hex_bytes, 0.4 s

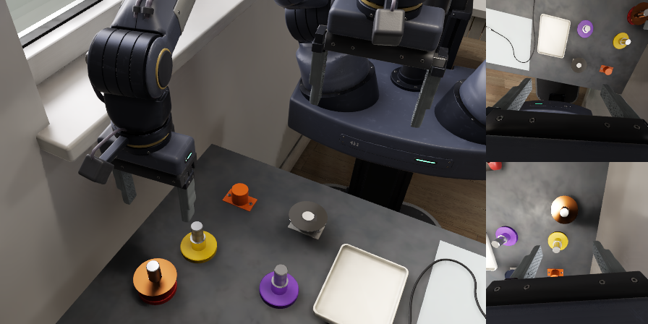R -115 497 431, 1 100 1, -94 0 35, 80. L 149 342 454, 0 100 0, -94 0 35, 110. Camera 649, 0 70 72, 100 -1 0

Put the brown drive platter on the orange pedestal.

9A57CAAE980080080045D800801800800800800000
